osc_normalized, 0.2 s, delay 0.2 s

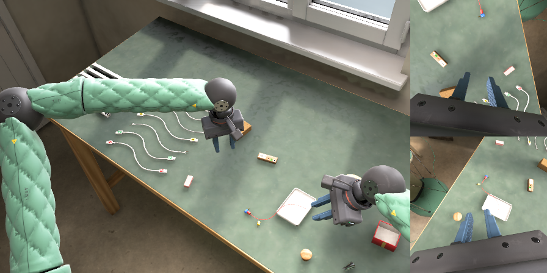R 640 -160 153, -7 57 -82, 87 44 23, 24. L 729 155 156, 0 0 -100, -68 74 0, 36. Camera 87 -253 1071, 53 39 -75, 49 -86 -10

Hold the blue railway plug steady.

[-0.058, 0.096, -0.082, 0.098, 0.071, -0.179, 0.56, -0.099, -0.095, -0.106, 0.008, 0.002, 0.145, 0.34]
